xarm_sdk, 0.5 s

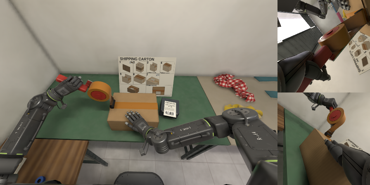R 374 27 868, 28 25 -93, 71 60 37, 27, tips 47 87 62, 23 122 77, 5 131 82, -15 124 80, -34 103 71. L 532 304 1092, 96 -28 4, 27 87 -42, 0, tips 12 -25 107, 17 -32 89, 4 -26 70, -10 -31 70, -16 -23 66. Base. Camera 128 2 1448, 66 1 -75, 2 -100 0
right.set_servo_cartesian([374.0, 27.0, 868.2, 158.0, -0.4, 130.2])
right.set_gripper_position(284)
right.move_thumb(47.0, 86.9, 62.1)
right.move_index(23.1, 122.2, 77.5)
right.move_middle(4.6, 130.6, 81.8)
right.move_ring(-15.0, 123.5, 79.5)
right.move_little(-34.1, 103.2, 71.0)
left.set_servo_cartesian([532.2, 303.9, 1091.9, -84.7, 65.0, -101.5])
left.set_gripper_position(0)
left.move_thumb(11.6, -25.0, 107.1)
left.move_index(16.6, -31.6, 88.9)
left.move_middle(4.3, -26.0, 70.4)
left.move_ring(-10.3, -30.7, 69.7)
left.move_little(-16.3, -23.3, 65.9)
base.move(0.0, 0.0, 0.0)

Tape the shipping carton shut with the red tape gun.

right.set_servo_cartesian([373.5, 26.5, 862.7, 159.8, -0.7, 130.3])
right.set_gripper_position(248)
right.move_thumb(47.1, 86.9, 62.0)
right.move_index(23.5, 119.6, 80.2)
right.move_middle(2.8, 125.9, 88.3)
right.move_ring(-13.1, 114.5, 89.6)
right.move_little(-33.0, 101.1, 74.0)
left.set_servo_cartesian([534.0, 350.3, 1079.9, -81.4, 55.4, -98.4])
left.move_thumb(7.7, -41.0, 103.4)
left.move_index(15.6, -26.4, 84.5)
left.move_middle(5.2, -23.4, 64.9)
left.move_ring(-10.8, -30.7, 65.4)
left.move_little(-12.9, -22.2, 59.1)
base.move(-0.1, 0.0, 0.0)
